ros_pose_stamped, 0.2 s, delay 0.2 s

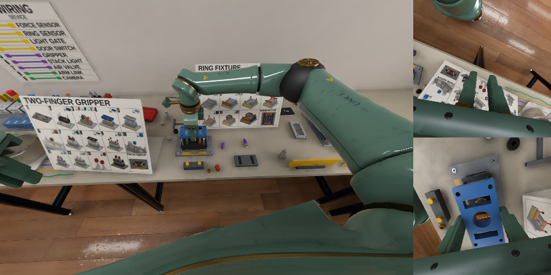R 497 -56 112, 0 0 -100, 98 -21 0, 55. L 306 294 294, 0 0 -100, 1 100 0, 19. Base. Camera 127 -18 550, 59 -15 -80, -25 -97 0
right_pose: {position: {x: 0.4973, y: -0.0562, z: 0.1117}, orientation: {x: 0.777, y: 0.630, z: 0.000, w: 0.001}}
right_gripper: {position: 0.0555}
left_pose: {position: {x: 0.3063, y: 0.2939, z: 0.2942}, orientation: {x: -0.003, y: -1.000, z: -0.001, w: 0.001}}
left_gripper: {position: 0.0189}
base: {forward: 0.0000, left: 0.0000, turn_left: 0.000}

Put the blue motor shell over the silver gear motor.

right_pose: {position: {x: 0.4982, y: -0.0526, z: 0.1057}, orientation: {x: 0.778, y: 0.628, z: 0.001, w: 0.002}}
right_gripper: {position: 0.0454}
left_pose: {position: {x: 0.3060, y: 0.2937, z: 0.2944}, orientation: {x: -0.004, y: -1.000, z: 0.000, w: 0.001}}
base: {forward: 0.0000, left: 0.0001, turn_left: 0.000}
